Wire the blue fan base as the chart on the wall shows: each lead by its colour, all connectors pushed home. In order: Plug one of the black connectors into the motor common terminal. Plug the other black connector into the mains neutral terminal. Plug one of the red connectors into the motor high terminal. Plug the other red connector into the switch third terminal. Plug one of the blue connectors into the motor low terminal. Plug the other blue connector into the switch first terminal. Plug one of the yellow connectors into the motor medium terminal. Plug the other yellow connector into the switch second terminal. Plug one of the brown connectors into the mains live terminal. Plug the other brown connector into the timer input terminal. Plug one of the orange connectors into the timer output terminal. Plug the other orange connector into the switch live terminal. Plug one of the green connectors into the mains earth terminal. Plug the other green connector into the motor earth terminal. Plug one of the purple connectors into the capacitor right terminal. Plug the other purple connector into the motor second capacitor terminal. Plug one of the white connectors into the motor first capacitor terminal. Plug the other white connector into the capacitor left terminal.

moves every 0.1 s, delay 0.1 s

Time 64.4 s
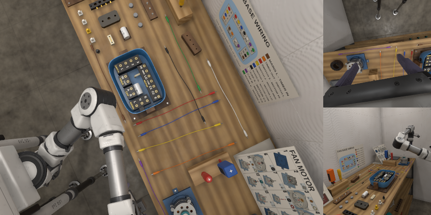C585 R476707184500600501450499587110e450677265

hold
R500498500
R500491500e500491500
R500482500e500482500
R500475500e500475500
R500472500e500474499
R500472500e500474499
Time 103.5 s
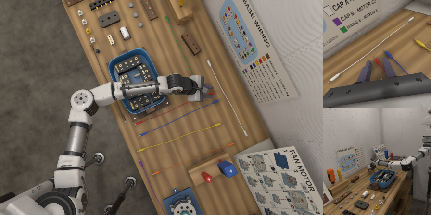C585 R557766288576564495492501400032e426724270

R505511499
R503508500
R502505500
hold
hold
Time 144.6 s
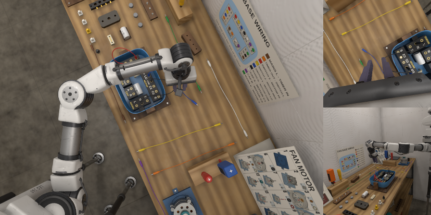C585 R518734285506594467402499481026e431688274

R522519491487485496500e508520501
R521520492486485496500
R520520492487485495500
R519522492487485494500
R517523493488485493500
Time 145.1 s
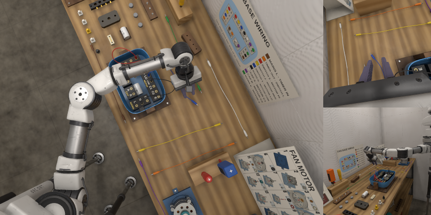C585 R528743281521585452409500459026e434697274

R515525494488485493500
R512527495489485493500
R509529495489485493500e482532496
R506529496491488493500e483529495
R504528497494491495500
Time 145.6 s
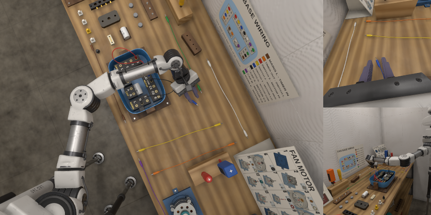C585 R534756278545570444422499437026e428713273

R503524498
R502518499
R500509499500500499500
hold
R500500500
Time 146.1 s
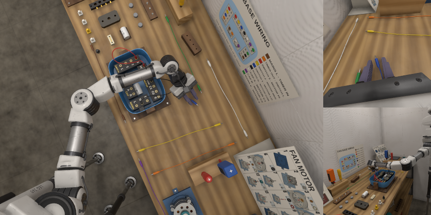C585 R535765277551566444426500433026e425722271

hold
hold
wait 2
R502505499
R505511498499500500500
R505513497499500499500
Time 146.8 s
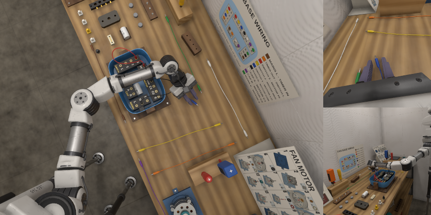C585 R536765277551566444426500433026e426722271

R504511497499500499500
R501508498499500499500
R501506499
R501505499
hold
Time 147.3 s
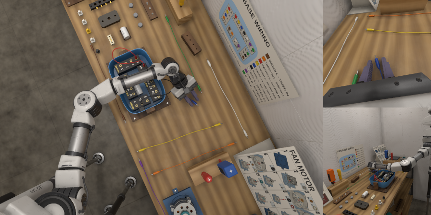C585 R537769276552564443426500433026e427725270

R500505499500500501474
hold
hold
hold
hold
hold
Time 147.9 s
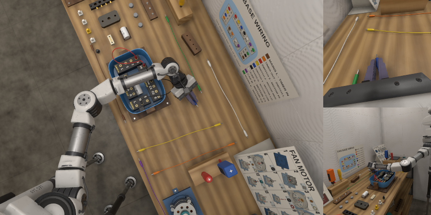C585 R537769276552564443426500433009e427726269

hold
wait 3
R500495499
R500484500e498488504
R500469501502502502500
R500460501505505503500
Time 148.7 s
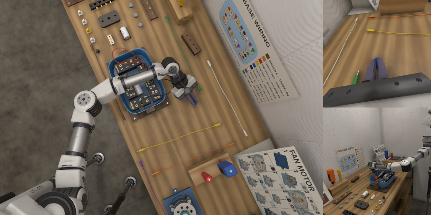C585 R538767276551564443426499433008e427724270

R500456500508508506500
R498456501511511508500e516456506
R493457504513512510500e515452504
R486458508514512509500e511453503
R478465512514512509500
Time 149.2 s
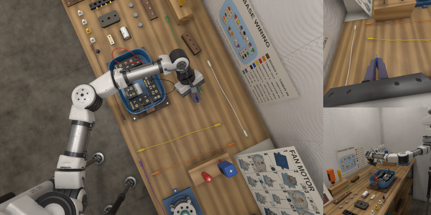C585 R535744277533579449416500445008e433701274

R472472515514513508500
R467480518514513507500
R464485520515513507500
R462489521515512506500e479476499
R462490521515512505500e478476499
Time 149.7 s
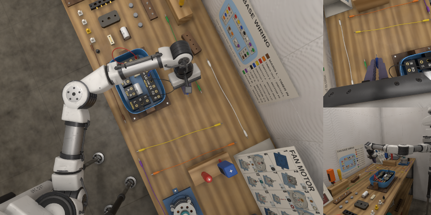C585 R522733285515592464407500463008e430689274

R461491521516512505500
R461491521516512504500
R461491521516512503500
R461490521516512503500e468484495
R462490521516512502500e466482493
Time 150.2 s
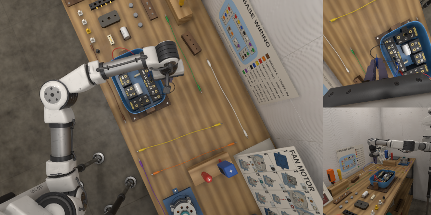C585 R502729295502599488401500483008e417680273

R462491521517512501500e463484491
R462491521517512501500e460488489
R461490521516512500500e458491487
R461490522516512499500e456493485
R461491522516512499500e454497483
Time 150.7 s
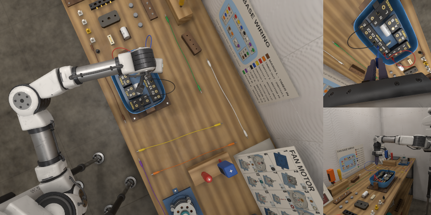C585 R481723306501598519400500507008e393672266

R461493521517512498500e452501480
R462497521516512497500e452506478
R463508520516512496500e452515477
R468520518516512496500e455522477
R477532513515511495500
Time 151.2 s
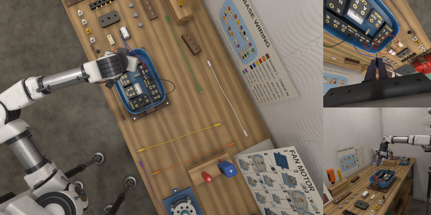C585 R464722316511590542403500526008e374674258

R486539508514511495500
R494541503511509496500
R498538500507506497500e487528492
R500529499
R500520500501501500500
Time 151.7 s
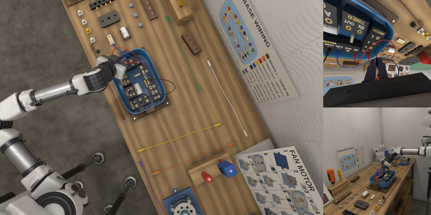C585 R457740319526578557409500542008e360690250

R500510500
R500504500
hold
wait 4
R500502501
R500504501
